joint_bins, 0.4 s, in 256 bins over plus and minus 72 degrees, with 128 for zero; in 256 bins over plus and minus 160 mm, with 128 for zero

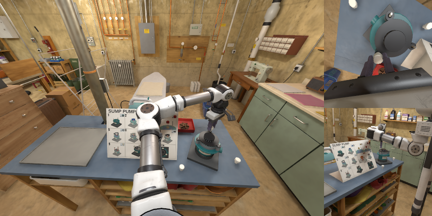R joints -13 98 84 89 82 96 70, 709 -292 174, -1 -1 -100, -55 83 0, 27. Torso joints 670. Base. Camera 258 -1 628, 82 -1 -57, -1 -100 0

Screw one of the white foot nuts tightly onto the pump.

128 126 126 128 130 130 217 43 128 128 128 128
